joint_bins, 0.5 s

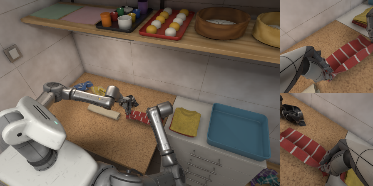R joints 30 22 -24 105 30 -94 37, 631 -154 862, -24 15 -96, 97 12 -23, 0, tips 17 42 135, 26 55 135, 7 54 136, -11 47 60. L joints 63 44 -78 109 49 -65 83, 625 62 878, -25 -15 -96, -97 10 24, 0, tips 16 -39 137, 26 -54 136, 6 -53 136, -11 -46 60. Torso joints 748. Base. Camera -28 -374 1806, 64 33 -69, 41 -91 -5

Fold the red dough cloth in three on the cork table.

138 126 131 112 137 122 129 0 128 128 128 128 128 128 128 128 128 128 128 128 133 124 132 110 152 133 112 0 128 128 128 128 128 128 128 128 128 128 128 128 128 128 128 128
